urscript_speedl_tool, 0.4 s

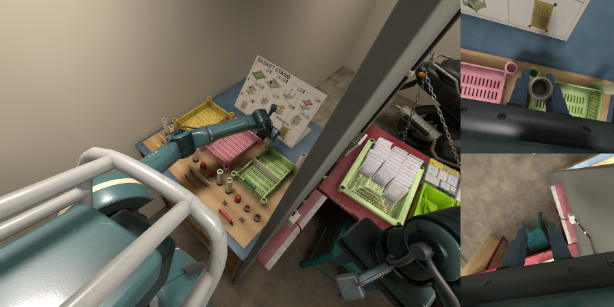R 232 425 54, 0 100 0, -59 0 81, 32. L 220 761 642, 37 86 35, 70 -2 -71, 23. Base. Camera 897, 4 82 58, 100 -5 0

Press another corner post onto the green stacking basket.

speedl(in_tool([0.000, 0.000, 0.000, 0.00, 0.00, 0.00]), a=5) # right
rq_move(182) # right
speedl(in_tool([0.025, -0.002, 0.029, 0.00, 0.00, 0.00]), a=5) # left
rq_move(254) # left
set_base([0.000, 0.000, 0.000])
